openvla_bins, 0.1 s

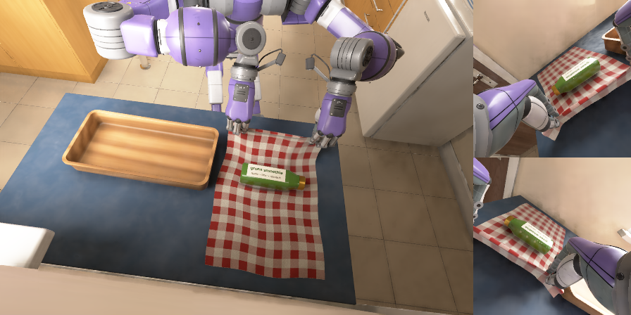R 16 -80 645, -5 48 88, -16 86 -48, 0, tips 14 38 125, 20 51 126, 4 50 125, -12 47 122. L 213 -47 638, -5 48 87, 16 -86 48, 0, tips 15 -36 125, 21 -50 125, 4 -48 125, -12 -47 122. Base. Camera 597, 5 -49 -87

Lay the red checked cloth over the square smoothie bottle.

127 132 122 127 128 128 0 128 128 128 128 128 128 128 128 128 128 128 128 127 132 122 127 128 128 0 128 128 128 128 128 128 128 128 128 128 128 128 128 128 128
